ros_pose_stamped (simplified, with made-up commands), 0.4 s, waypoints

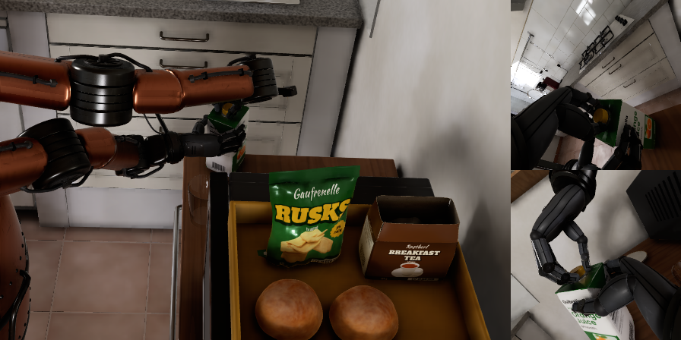R 552 353 1024, 54 84 -6, 84 -54 4, 58, tips 16 3 105, 17 74 105, 3 74 105, -9 74 102. L 557 357 1060, -2 15 -99, 38 -91 -15, 16, tips 6 -26 103, 20 -54 106, 2 -55 105, -11 -48 102. Camera 463 -847 2019, 10 73 -68, 99 -5 9
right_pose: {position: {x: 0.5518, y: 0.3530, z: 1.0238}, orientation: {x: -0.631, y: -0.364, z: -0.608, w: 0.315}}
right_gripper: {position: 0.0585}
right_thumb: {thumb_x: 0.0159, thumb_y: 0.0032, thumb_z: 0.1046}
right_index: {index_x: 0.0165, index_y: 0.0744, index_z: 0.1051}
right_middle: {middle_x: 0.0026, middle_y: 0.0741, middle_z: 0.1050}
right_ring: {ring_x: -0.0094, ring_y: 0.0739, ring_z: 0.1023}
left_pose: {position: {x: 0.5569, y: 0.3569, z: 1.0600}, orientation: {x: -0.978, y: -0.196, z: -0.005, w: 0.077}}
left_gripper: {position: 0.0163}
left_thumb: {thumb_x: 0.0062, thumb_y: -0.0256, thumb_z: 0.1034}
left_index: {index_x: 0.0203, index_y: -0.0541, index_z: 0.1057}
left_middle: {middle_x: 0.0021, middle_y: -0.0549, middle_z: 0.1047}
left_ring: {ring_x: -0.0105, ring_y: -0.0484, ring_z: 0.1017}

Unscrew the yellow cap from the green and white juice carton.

right_pose: {position: {x: 0.5533, y: 0.3502, z: 1.0192}, orientation: {x: -0.637, y: -0.361, z: -0.605, w: 0.312}}
right_gripper: {position: 0.0435}
right_thumb: {thumb_x: 0.0158, thumb_y: 0.0523, thumb_z: 0.0897}
right_index: {index_x: 0.0170, index_y: 0.0477, index_z: 0.1011}
right_middle: {middle_x: 0.0031, middle_y: 0.0593, middle_z: 0.1020}
right_ring: {ring_x: -0.0090, ring_y: 0.0680, ring_z: 0.1022}
left_pose: {position: {x: 0.5563, y: 0.3582, z: 1.0581}, orientation: {x: -0.972, y: -0.222, z: -0.004, w: 0.079}}
left_gripper: {position: 0.0016}
left_thumb: {thumb_x: 0.0251, thumb_y: -0.0657, thumb_z: 0.0792}
left_index: {index_x: 0.0170, index_y: -0.0253, index_z: 0.0918}
left_middle: {middle_x: 0.0035, middle_y: -0.0419, middle_z: 0.0987}
left_ring: {ring_x: -0.0106, ring_y: -0.0488, ring_z: 0.1017}
